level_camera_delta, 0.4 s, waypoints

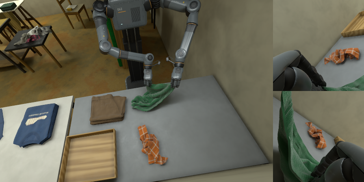R 23 859 640, -3 98 -19, -14 -19 -97, 2, tips 17 35 125, 24 52 125, 6 55 125, -13 48 121. L 190 757 542, -7 96 -28, 27 29 92, 0, tips 14 -37 124, 24 -51 125, 6 -52 125, -13 -47 121. Base. Camera 999, -9 82 56, 99 10 0

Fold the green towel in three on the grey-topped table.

R498443489494487501498t505541479i498476489m500488494r500500500 L523467517496490500500t508462481i498523489m500511494r500500500
